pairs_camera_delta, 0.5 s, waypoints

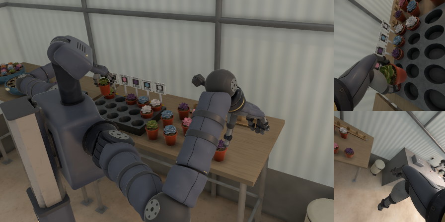R 210 69 845, 6 87 49, 80 -33 50, 96, tips 15 -12 123, 21 106 124, 4 106 125, -13 107 122, -28 104 102. L -364 -156 1732, 2 70 71, -99 12 -9, 62, tips 15 -8 124, 24 -84 126, 6 -85 125, -10 -43 56, -22 -41 51. Base. Camera 875, -6 -87 -49

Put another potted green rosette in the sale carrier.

R: position x=+0 y=+0 z=+0 thumb thumb_x=+0 thumb_y=+0 thumb_z=+0 | L: position x=-50 y=+22 z=+50 rotation rx=-0.1 ry=-0.2 rz=+0.4 grip=-15 thumb thumb_x=+0 thumb_y=-14 thumb_z=-1 index index_x=-1 index_y=+7 index_z=+0 middle middle_x=+0 middle_y=+8 middle_z=-1 ring ring_x=+0 ring_y=+0 ring_z=+0 little little_x=+0 little_y=+0 little_z=+0 | base forward=+0 left=+0 turn_left=+0.0
